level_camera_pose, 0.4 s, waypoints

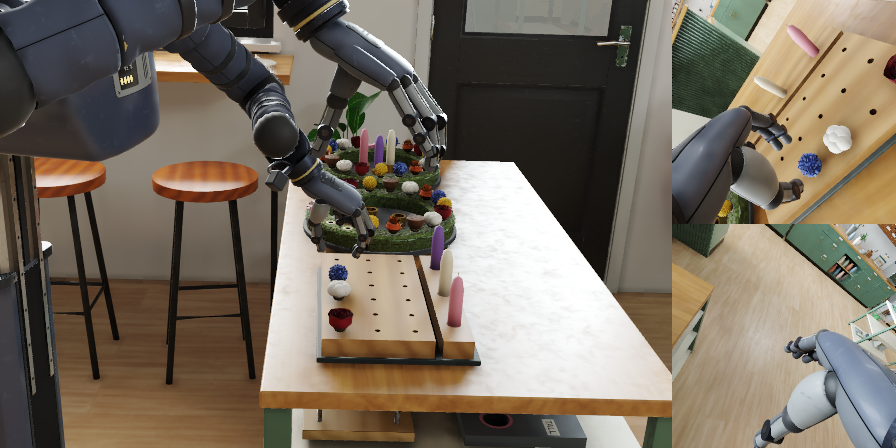R 48 230 846, 0 100 0, 98 0 -18, 96, tips 15 -12 123, 21 106 124, 4 106 125, -13 107 122, -28 104 102. L 23 530 1332, 3 98 21, -99 0 13, 44, tips 15 -17 124, 24 -77 125, 7 -76 126, -10 -40 66, -22 -39 59. Base. Camera 640, 1 34 94, 100 -3 0
R512557462500600500598500482096t500500500i500500500m500500500r500500500l500500500 L506633583503598521401500513044t500500500i500500500m500500500r500500500l500500500 B500500500

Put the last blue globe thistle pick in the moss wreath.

L506639583503598521401500512044r500500499
